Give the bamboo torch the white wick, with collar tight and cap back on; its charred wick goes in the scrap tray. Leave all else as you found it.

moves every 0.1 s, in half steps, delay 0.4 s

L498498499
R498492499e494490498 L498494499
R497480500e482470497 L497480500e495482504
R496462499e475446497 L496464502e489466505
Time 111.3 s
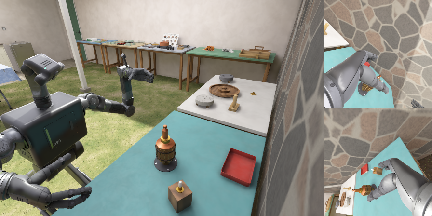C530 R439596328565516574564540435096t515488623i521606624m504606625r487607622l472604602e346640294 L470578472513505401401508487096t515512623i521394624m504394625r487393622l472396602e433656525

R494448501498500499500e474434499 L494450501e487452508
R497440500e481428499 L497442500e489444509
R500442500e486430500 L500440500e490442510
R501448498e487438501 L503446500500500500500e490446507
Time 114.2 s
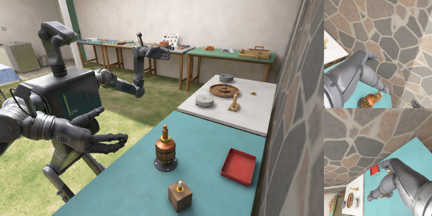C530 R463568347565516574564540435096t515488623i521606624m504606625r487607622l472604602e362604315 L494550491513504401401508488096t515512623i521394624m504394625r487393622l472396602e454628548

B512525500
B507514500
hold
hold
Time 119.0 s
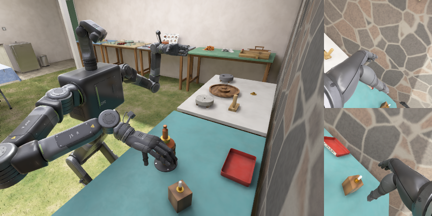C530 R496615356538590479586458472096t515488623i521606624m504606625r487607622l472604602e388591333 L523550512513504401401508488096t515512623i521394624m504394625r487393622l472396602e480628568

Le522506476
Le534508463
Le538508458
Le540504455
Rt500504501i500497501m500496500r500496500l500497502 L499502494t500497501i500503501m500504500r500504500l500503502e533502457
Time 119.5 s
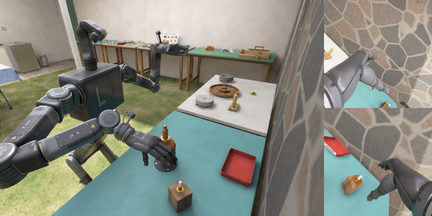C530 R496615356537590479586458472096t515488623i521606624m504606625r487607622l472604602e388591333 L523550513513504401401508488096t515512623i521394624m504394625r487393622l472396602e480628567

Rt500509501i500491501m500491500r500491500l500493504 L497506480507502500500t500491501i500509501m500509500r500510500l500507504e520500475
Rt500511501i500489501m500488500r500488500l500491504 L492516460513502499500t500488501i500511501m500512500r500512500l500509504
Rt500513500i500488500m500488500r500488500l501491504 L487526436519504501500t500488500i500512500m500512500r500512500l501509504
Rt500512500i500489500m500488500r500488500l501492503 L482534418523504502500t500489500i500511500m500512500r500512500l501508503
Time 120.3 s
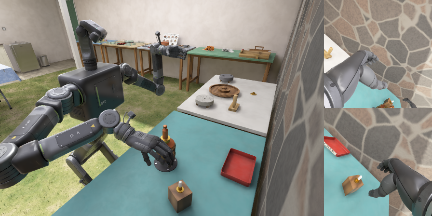C530 R496615356537590479586458472075t515502624i521592625m504592625r488592622l472594607e388591333 L521555503510514402401509491075t515498624i521408625m504408625r488408622l472406607e490629556

Rt500505500i500497500 L480542397532506501500t500502500i500501500m500501500r500501500e541428505
Rt501519497i500490499m500495499 L483542397530506502500t500499500i500502500m500502500r500501500l500503500e553426484
Rt500498500i500499500m500499500r500499500 L483542397530506502500t501488498i500509499m500505499e565432451
Ri500502500 L479546396530506502500t500500499i500501500m500501500r500501500e572448416
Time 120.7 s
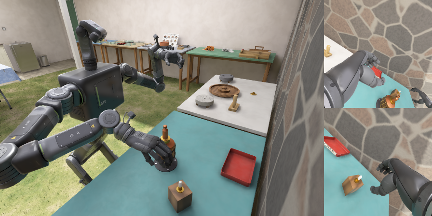C530 R496615356537590479586458472058t515513625i521585626m504587625r488585622l473586609e388591333 L518563486507532405400509496049t515485624i521420626m504421625r488421622l473418609e491623560

L477544395532506501500t500501500i500500499m500501500r500501500e574462386
L477544395532506501500i500498500e564462381
L478544393532506501500e552452387
L477544398530504502500e540440400
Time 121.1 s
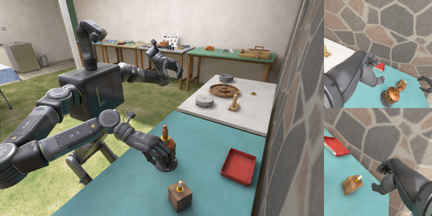C530 R496615356537590479586458472043t516523623i521579625m504582625r488584622l473586609e388591333 L514573466503551414400508502042t515481624i521425625m504424625r488423622l472421609e501610558

L477546398533506502500e532426405
L477546398532506501500e523430403
L479546399530506502500e512434398
L480546402530506502500e504456395
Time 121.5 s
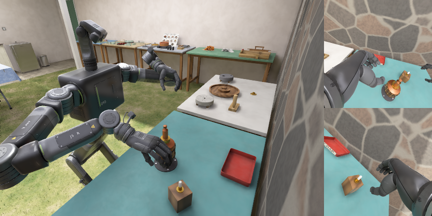C530 R496615356537590479586458472058t515510624i521583625m504583625r488584622l473586609e388591333 L509584442498571429400506508042t515482624i521425625m504425625r488424622l472422609e514602535

L481544413526506501500e493476397
L484544430520504502500e492478423
L489542460512502501500e495482462
R499496504 L497534488e499494492
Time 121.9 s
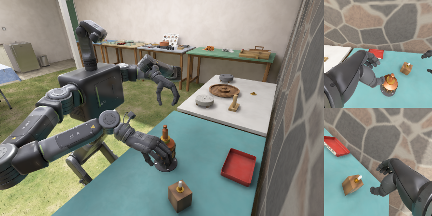C530 R496616356537590479586458472058t515510624i521583625m504583625r488584622l473586609e388591333 L504594422495584447401502513042t515482624i521425625m504425625r488424622l472422609e518588515

hold
L501504506
hold
hold
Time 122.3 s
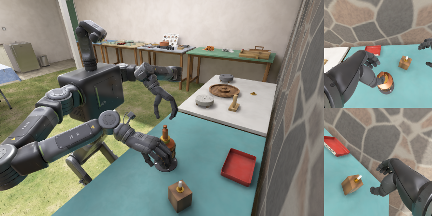C530 R496616356537590480586458472058t515510624i521583625m504584625r488584622l473586609e388591333 L501604410494591458401500515042t515482624i521425625m504425625r488424622l472422609e517583500

hold
L498498503
hold
hold
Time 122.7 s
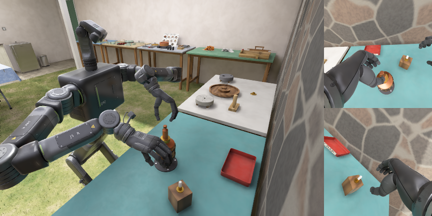C530 R496615356537590480586458472058t515510624i521583625m504584625r488584622l473586609e389591333 L502605410494590458401500515042t515482624i521425625m504425625r488424622l472422609e517584500

R499496504 L499496504
R498494506 L498496506
L498496506
hold
hold
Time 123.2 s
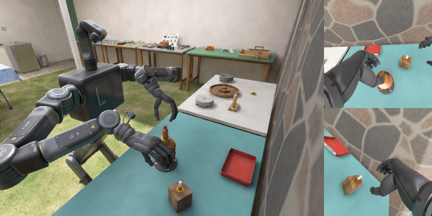C530 R496616356537590480586458472058t515510624i521583625m504584625r488584622l473586609e388591333 L501605410494590458401500515042t515482624i521425625m504425625r488424622l472422609e517584500

L499510502
L500524500
L498538499
L500544497
L500548497
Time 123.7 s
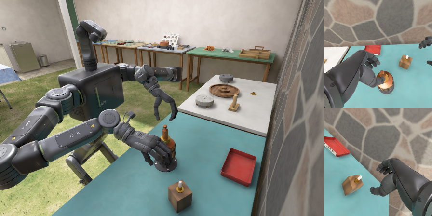C530 R496615356537590480586458472058t515510624i521583625m504584625r488584622l473586609e389591333 L501605410494590458401500515042t515482624i521425625m504425625r488424622l472422609e517584500

L498550499
L498540499
L498530499e499512502
L499516502
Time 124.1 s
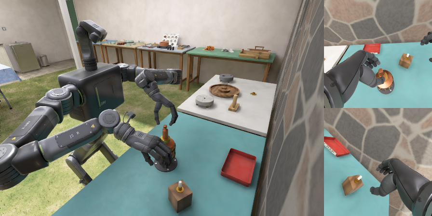C530 R496615356537590480586458472058t515510624i521583625m504584625r488584622l473586609e389591333 L501612409494590458401500515042t515482624i521425625m504425625r488424622l472422609e517588501

hold
R499498504
Lt500497500i500502500m500503500r500503500l500504500
Lt500495500i500504500m500505500r500505500l500506500
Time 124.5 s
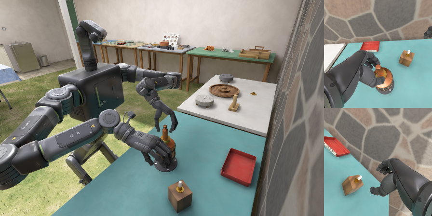C530 R496615356537590480586458472058t515510624i521583625m504584625r488584622l473586609e389591333 L501620409493590458401500515042t515482624i521425625m504425625r488424622l472422609e517593501

Li500504500r500505500l500506500
Lt500496500i500504500m500505500r500505500l500506500
Lt500496500i500504500m500505500r500505500l500505500
Li500504500m500505500r500505500l500505500
Lt500496500i500504500m500505500r500505500l500505500
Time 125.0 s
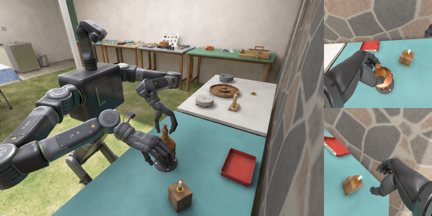C530 R496615356537590480586458472058t515510624i521583625m504584625r488584622l473586609e389591333 L501621409494590458401500515038t515480624i521427625m504427625r488427622l472425609e517593501

Lt500496500i500504500m500505500r500505500l500505500
Lt500496500i500504500m500505500r500505500l500505500
Lt500501500i500504500m499500500r500505500l500505500
Lt500496499i500501499m500501499r500503500l500502500
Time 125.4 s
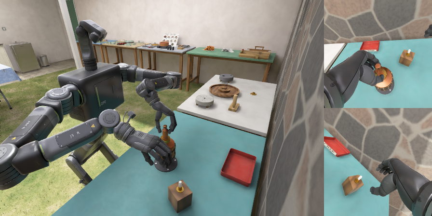C530 R496615356537590480586458472058t515510624i521583625m504584625r488584622l473586609e389591333 L501621409494590458401500515027t515475624i521432625m504433625r488433622l472432609e517593501

Lt500491498i500502499m500501499
hold
Lm500502499
Li500504499m500503499r500501500
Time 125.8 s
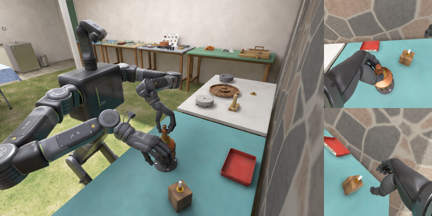C530 R496615357537590480586458472058t515510624i521583625m504584625r488584622l473586609e389591333 L501621409494590458401500515022t515473625i521435625m504437626r488438622l472438609e517593501

hold
hold
L499480502
L499460502
L499438502
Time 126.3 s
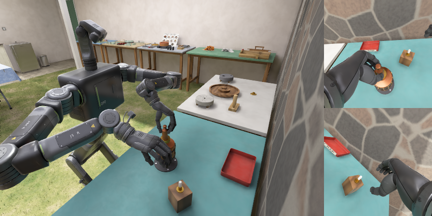C530 R496615356537590480586458472058t515510624i521583625m504584625r488584622l473586609e389591333 L501621409494590458401500515021t515472624i521435625m504436625r488441622l472439609e517593501

R499496504500502500500 L499426504
R500496520503510502500 L503420512
R505494538508520503500 L511428525e504458518
R508494555511530505500 L525456555500504500500e508476557
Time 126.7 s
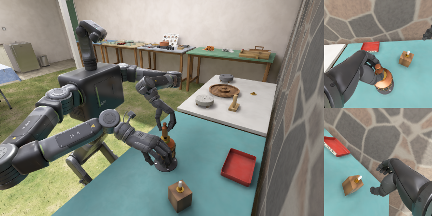C530 R496615356537590480586458472058t515510624i521583625m504584625r488584622l473586609e389591333 L501618408493590458401500515021t515472624i521435625m504436625r488441622l472439609e517591501

R508494560513534507500 L536490580500506500500e510504596
R508492565513536509500 L539530587500506500500
R506492563513538509500 L534560576500506500500
R506492561513538507500e604492537 L527582561500508500500
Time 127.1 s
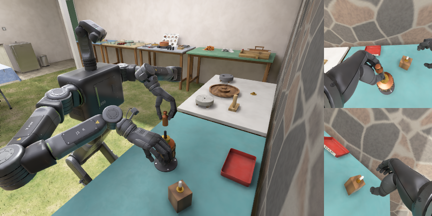C530 R496615361534592480584460463058t515510624i521583625m504584625r488584622l473586609e394592333 L503602411494590458401500516021t515472624i521435625m504436625r488441622l472439609e517583501

R505494558513536507500e596482542 L523592551500508500500
R504494560513536509500e590466543 L519598548500508500500
R506494561513536509500e580432543 L519596548500506500500
R506494561511536508500e569398545 L521596550500506500500
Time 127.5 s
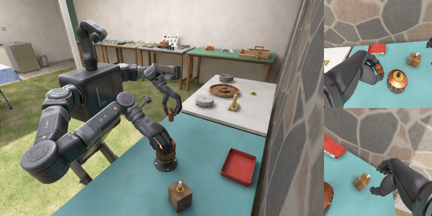C530 R498614373524595481573469439058t515510624i521583625m504584625r488584622l473586609e415593337 L510610427492590458402500520021t515472624i521435625m504436625r488441622l472439609e518588520

R505492558513536507500e561394552 L521594550500506500500
R504494557513538507500e554406558 L519594548500506500500
R504494557514538508500e551424563 L519594546500506500500
R505492555514536508500e543440560 L518580537
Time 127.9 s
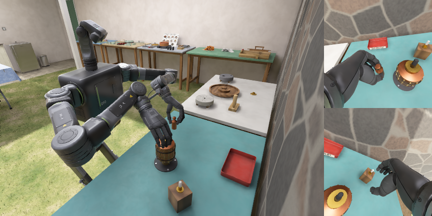C530 R499613385515598485557479420058t515510624i521583625m504584625r488584622l473586609e433586346 L515629436489590459403500525021t515472624i521435625m504436625r488441622l472439609e514598537

R505494555514536508500e540454561 L512568531500504500500
R503494554513536507500e537464561 L507552517
R502498553513534507500e532470558 L501542508t501494498
R500510537509524504500e521478542 L499536502
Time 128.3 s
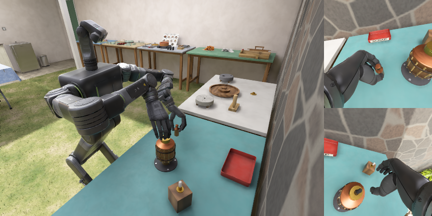C530 R500613397507599491535489407058t515510624i521583625m504584625r488584622l473586609e444567357 L519649446487590459404500529021t515472624i521435625m504436625r488441622l472439609e507604551

R500522517506512502500e510484524 L496530499
R498518503e503492510 L497518498
hold
L498498499
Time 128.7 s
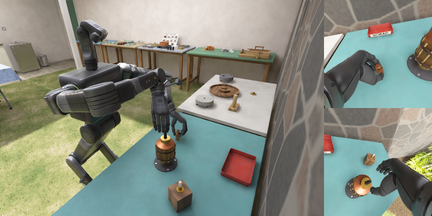C530 R501612408501600499512498401058t515510624i521583625m504584625r488584622l473586609e452559369 L521660449486590459405500531021t516472624i521435625m504436625r488441622l472439609e503608556

hold
hold
hold
hold
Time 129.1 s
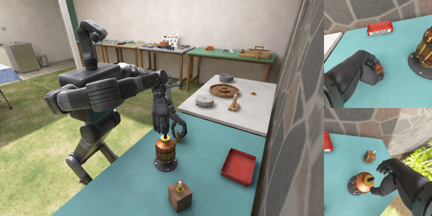C530 R501615409500600500509500400058t515510624i521583625m504584625r488584622l473586609e453557372 L521663449487590459405500531021t516472624i521435625m504437625r488441622l472439609e503609555

R495500497 L497498498
R495500494 L496498495
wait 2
R497498498
hold
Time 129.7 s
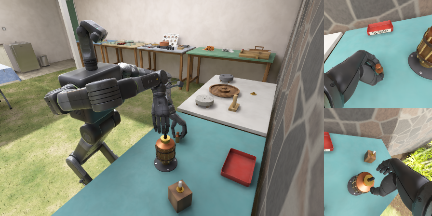C530 R501616409500600500509500400058t515510624i521583625m504584625r488584622l473586609e453557372 L521663449487590459405500531021t516472624i521435625m504437625r488441622l472439609e503609555

hold
R498516499500502500500t500502500i500499500r500497500l500498500e503496507 Lt500497500i500502500m500501500
R498536499500506500500t500508500i500496500m500498500e505492513 Lt500499500i500501500m500501500
R497556500500510500500t500502500i500498500r500498500e509490521 Lt500501500i500499500m500499500r500499500l500499500
R497564500500510500500t500506500i500497500m500498500e513504519 Lt500501500i500498500m500498500r500498500l500498500
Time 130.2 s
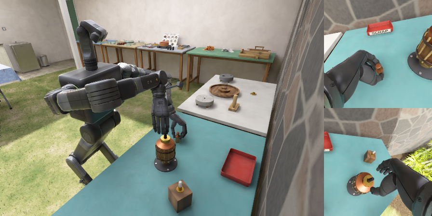C530 R501616409500600500509500400058t515510624i521583625m504584625r488584622l473586609e453557371 L521663449487590459405500531021t516472624i521435625m504437625r488441622l472439609e503610555

R498560499500508500500t500498500i500501500e513516512 Lt500502500i500497500m500497500r500497500l500497500
R498546499t500502500i500497500m500497500r500497500l500496500 Lt500503500i500497500m500497500r500496500l500497500
R497522498t500506500i500492500m500492500r500492500l500490500 Lt500508500i500492500m500490500r500490500l500489500
R496508499500502500500t500511500i500488500m500488500r500488500l500486500 L497494498r500486500l500488500
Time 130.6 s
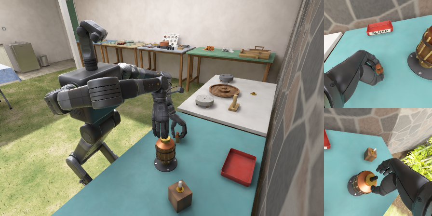C530 R501624409500600500505500400051t515515624i521581625m504582625r488581622l473584609e454556373 L521663449487590459405500531023t516474624i521434625m504436625r488441622l472438609e503610555

Rt500511500i500491500m500488500r500488500l500489500 L497482500r500489500l500489500
R497498500t500506499i500496499m500500499r500497500l500499500 L499464502r500493500
Rt502523494i499487497m500498498 L501446506
Rt504538486i499479494m500494497 L501432506t499495500i500503500m500503500r500504500l501504500
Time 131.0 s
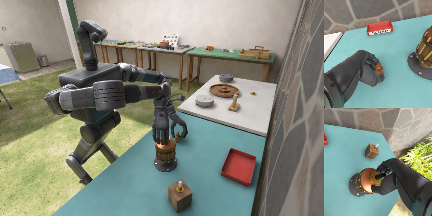C530 R501632408500600500502500400043t515518625i521576626m504577625r488576622l472577609e456559375 L521663449487590459405500531035t516479624i521428625m504429625r488433622l472431609e503610555

Rt504540484i499476493m500491497 L504422508t499494500i500505500m500505500r500505500l501506500
R497498498500494500500t504541483i499472492m501487496r500499500l500499500 L510420510500498500500r500505500e506458509
R498498496500476500500i499471492r500496500l500496500 L522414514500492500500t500499500i499500500m501500500r500504500e505456511
R496496495501454498500 L531410515500488500500t501496500i500502500m500501500r500502500e505456506
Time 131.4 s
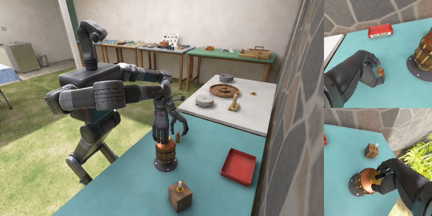C530 R501632409500600500501500400038t515521625i521576626m504574625r488571622l472573609e456559375 L521656450487590459405500531042t516482624i521425625m504425625r488424622l472423609e503607556

R497496493501424498500 L537406517500488500500t500499500i500502500m500502500
R497498493500402500500e453484442 L540408519500488500500t500498500i500501500m500501500
R499498494500390500500 L537414517500488500500t500494499i500504500m500503500
R499498494500386500500e430492425 L534424514501488498500t500499500i500501500m500501500
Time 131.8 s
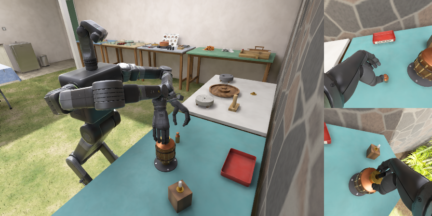C530 R501632409499600500512500401037t515523624i520576626m504574625r488569622l472571609e455559375 L525639452488590459404500527033t515476624i521429625m504429625r488431622l473429609e504600558

R501498496500386500500 L526444509501492498500t500495499i500503499m500502499
R501498496500386500500e422510427 L518460506500494500500t500503501i500499500m501500500
R501498496501394498500 L508478503m500500501
R500498497501402498500e438500456 L503490502500498500500m500499501
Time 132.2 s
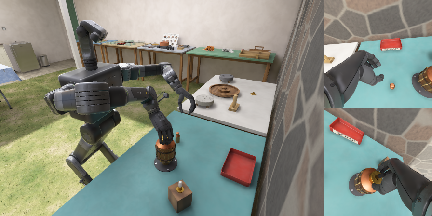C530 R501632408500600500563500423037t515523624i520576626m504573625r488567622l472569609e447556364 L532624455491590458402500520028t515474624i521431625m504431625r488431622l473429609e505592559

R501498498502412501500 L500498500
R500498500502422501500e474490489
R500498500501430498500
R500498500501434498500e491538481
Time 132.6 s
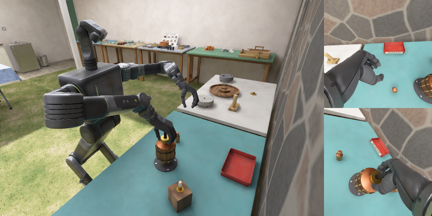C530 R501632408500600500600500496037t515523624i521576626m504573625r488567622l472569609e432557350 L536615457493590458401500515027t515474625i521432625m504432626r488431622l473429609e506589558

R502498501501432498500e497580473
R502498501500430500500e506602477
R500498503500426500500e519606491
R500498503500412500500e533600509 Le501500498
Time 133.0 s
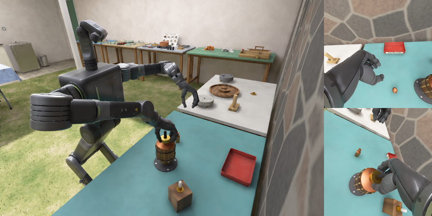C530 R501632407500600500588500547037t515523624i520576626m504573625r488567622l472569609e426557346 L537615457493590458401500515028t515474625i521432625m504431626r488431622l473429609e506589558

R499498502500398500500
R500498503500388500500
R499498504500384500500
R497498505500384500500e582512571
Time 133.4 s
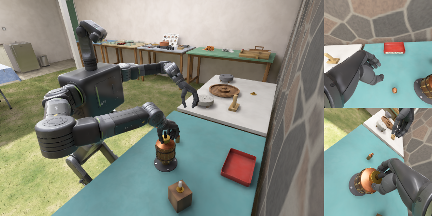C530 R502632407500600500555500583037t515523624i521576626m504573625r488567622l472569609e427574343 L536615457494590458401500515028t515474625i521432625m504431626r488431622l473429609e506589558

R497498505498384499500e582488578
R495498504498386499500
R495498504497388500500e568482583
R495498504497398500500e556470577
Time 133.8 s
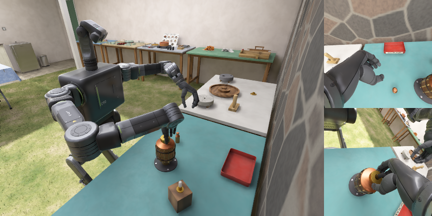C530 R502632408500600501483499598037t515523624i521576626m504573625r488567622l472569609e439585350 L537615457493590458401500515028t515474625i521432625m504431626r488431622l473429609e506589558

R493498503497412500500e538452564
R494498501497444500500
hold
hold
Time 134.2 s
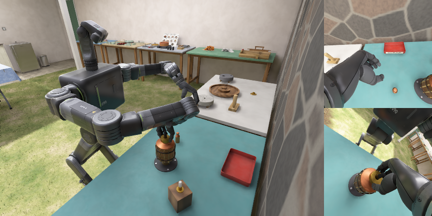C530 R503632408500600501419499558037t515522624i521576626m504573625r488567622l472569609e454584365 L537615457493590458401500515028t515474625i521432625m504431626r488431622l473429609e506589558

hold
R496498499498500499500
hold
hold
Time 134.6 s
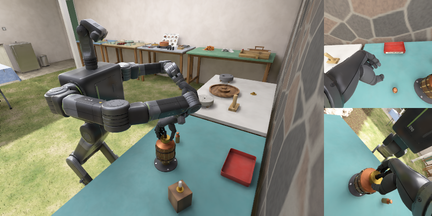C530 R502632409499600501404499529037t515522624i521575626m504573625r488567622l472569609e459578374 L537615457493590458401500515028t515474625i521432625m504431626r488431622l473429609e505588559

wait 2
Rt502524493i500484497m500493499 L496496499
R494498498498502499500t500502500i500498500m500499500
R493498493498506499500t500499500i500501500m500501500r500501500l500501500
R494498488498514499500t500499500i499502500m500502500r500502500l500502500
R494498488498538499500t501500500i500503500m500503500r500503500l500503500e485498472
R494498491498564499500t501499500i500503500m500503500r500504500l500504500e474498457
R494498495498586499500t501492500i500507500m500508500r500511500l500509500e459498441 L497498498
R496496499500600500500t500492499m500509499r500511500l501508500e446498432
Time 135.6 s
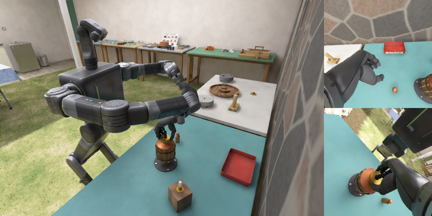C530 R502632409500600501405500531040t515519625i521576626m504573625r488567622l472569609e458578373 L536615457493590457401500515028t515474625i521432625m504431626r488431622l473429609e505588559

R494500501500608500500t500495500i500502500m500505500l501507500
R494500501500610500500i500498500m500501500l500505500e426494425
R496496502501610498500t500501500m500497500
R497498500501610498500e423472440
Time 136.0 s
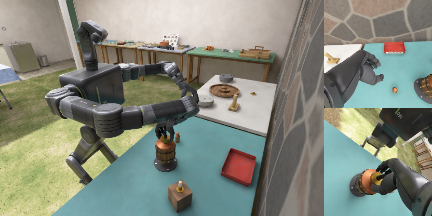C530 R502632408500600500418500558045t515518625i521579626m504577625r488571622l472573609e453577365 L536615457493590458401500515028t515474625i521432625m504431626r488431622l473429609e506588558

R497498500501610498500t500501500m500498500
R496498502501604498500e442446471 L497498500
R498496503501592498500
R498496503501578498500e474418506
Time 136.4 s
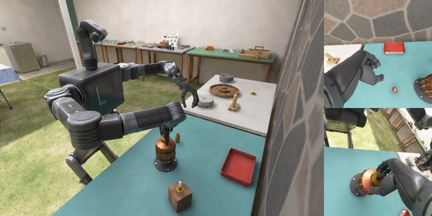C530 R501632408500600499487501599056t515512625i521582626m504583625r488581622l473583609e439576351 L536615457493590457401500515028t515474625i521432625m504431626r488431622l473429609e505588559

R498498503501568498500e488408523
R499498502500564500500
R499496502500558500500
R499496502500556500500e508452530
